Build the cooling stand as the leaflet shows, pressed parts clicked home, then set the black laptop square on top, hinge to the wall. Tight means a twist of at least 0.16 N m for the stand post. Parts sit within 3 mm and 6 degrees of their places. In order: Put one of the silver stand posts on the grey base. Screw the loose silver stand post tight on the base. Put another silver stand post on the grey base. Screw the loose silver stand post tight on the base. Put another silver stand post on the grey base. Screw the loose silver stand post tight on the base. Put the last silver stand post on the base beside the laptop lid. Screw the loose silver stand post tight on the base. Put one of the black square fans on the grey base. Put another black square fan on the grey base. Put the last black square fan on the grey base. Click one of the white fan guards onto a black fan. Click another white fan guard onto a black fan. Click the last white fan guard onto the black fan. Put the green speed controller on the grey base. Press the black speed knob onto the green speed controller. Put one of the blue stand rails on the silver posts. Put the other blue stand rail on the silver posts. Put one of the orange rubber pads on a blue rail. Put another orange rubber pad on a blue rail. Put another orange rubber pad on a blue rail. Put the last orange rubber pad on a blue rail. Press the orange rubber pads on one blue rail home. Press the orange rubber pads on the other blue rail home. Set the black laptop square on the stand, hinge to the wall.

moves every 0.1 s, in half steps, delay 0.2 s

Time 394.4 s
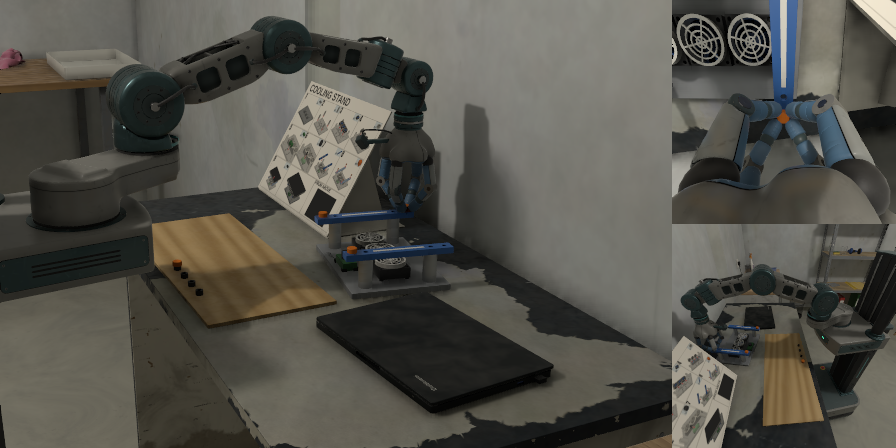C519 R535639692500600500549500587016t500482656i517500656m500517656r482500656e473555660

Rr498500500
Ri502500500
hold
Rt500499500
R500498500
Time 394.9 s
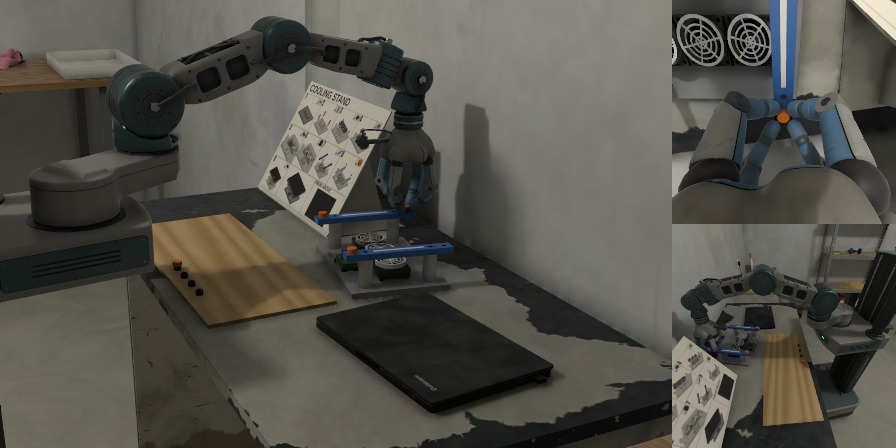C519 R535639692500600500549500587022t500479656i520500656m500520656r479500656e473555660

R498480499
R490460497i502500500m500502500r499500500
R454456485500498500500t500498501i503500501m500504501r498500501
R411466471500496500500t500497501i504500501m500504501r497500501
R381480466498494499500m500503501r497500501
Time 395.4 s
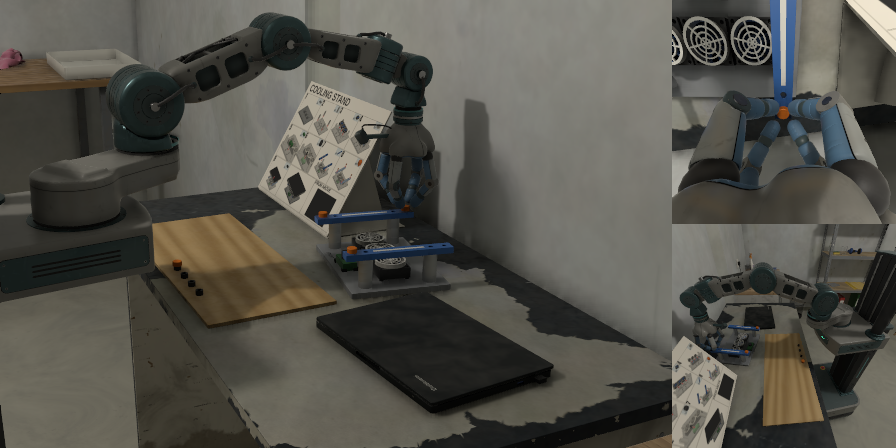C519 R534634692500600501549499587024t500478656i521500656m500521656r479500656e469548660

R372494461498492499500t500498501i502500501m500502501r497500501
R373502459497492501500
R373502459497494501500i501500501e404442486
R373502459497494501500m500501500e400452484
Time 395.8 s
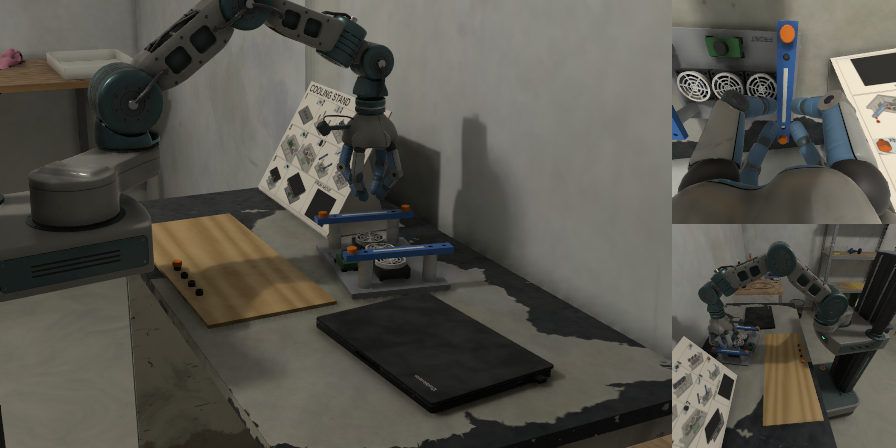C519 R510631684501600501545499589030t500475657i525500657m500524657r476500657e449530657

R373502459499494502500
R373502459499492502500
R374502459497492501500
R372502461497494501500
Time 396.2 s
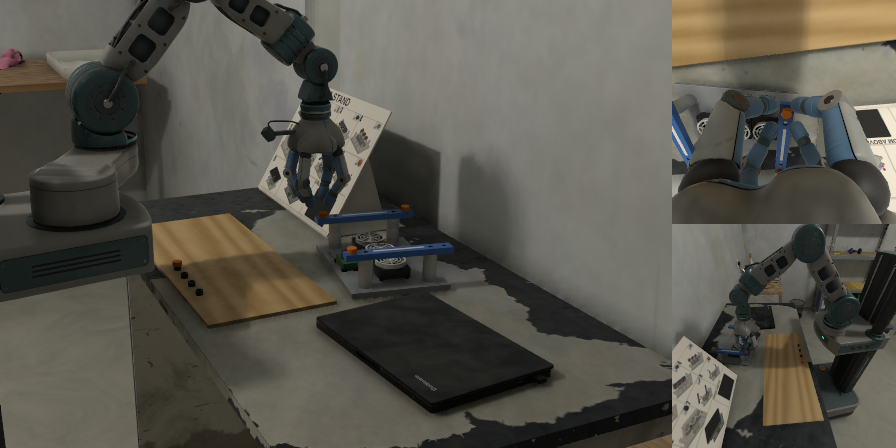C519 R483632676501600501541499591032t500475657i526500658m500525657r475500657e428520653

R374502461497494501500
R376502460497494501500
R381502464497494501500
R397502469499494502500e416490475
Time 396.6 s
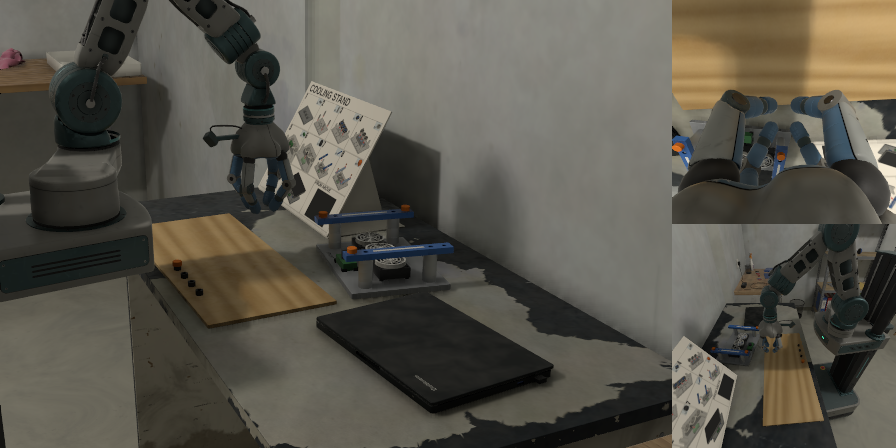C519 R457632668501600501536499593032t500475657i526500658m500525657r475500657e408513647

R416502473499494502500e427500478
R441502481e451500482
R466500489e470500488
R487500496
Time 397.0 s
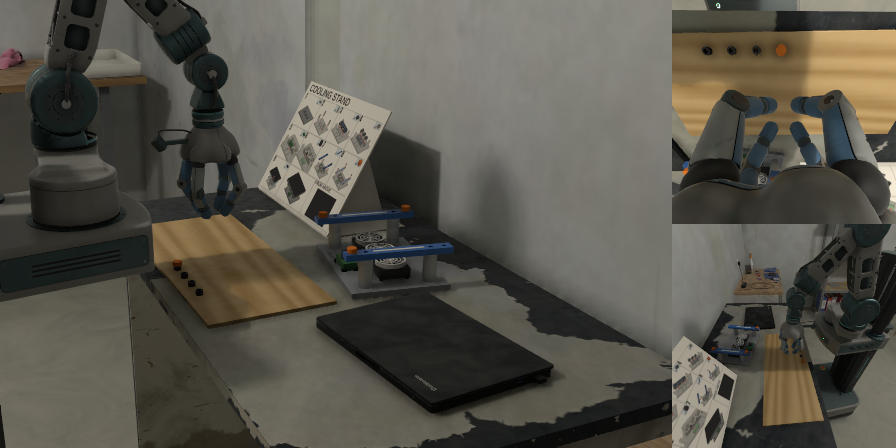C519 R436633661501600501532499595032t500475657i526500658m500525657r475500657e393512642

hold
hold
hold
hold
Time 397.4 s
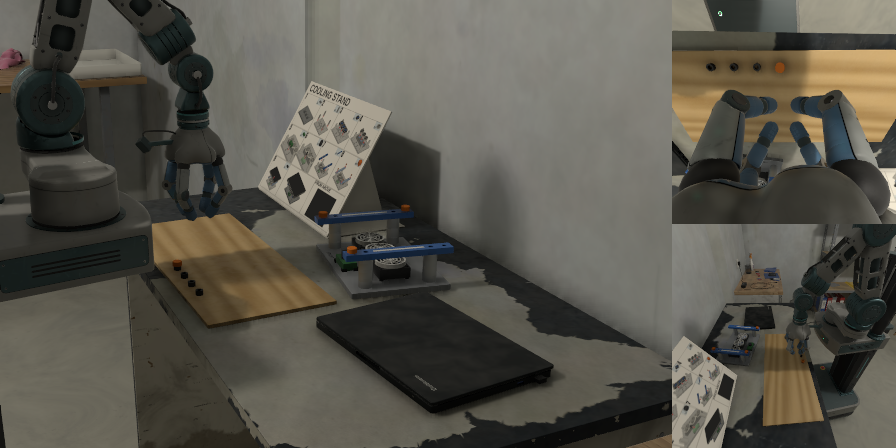C519 R433633660501600500533500595032t500475657i526500658m500525657r475500657e391512641

hold
B492500500
B478500500
B469500500
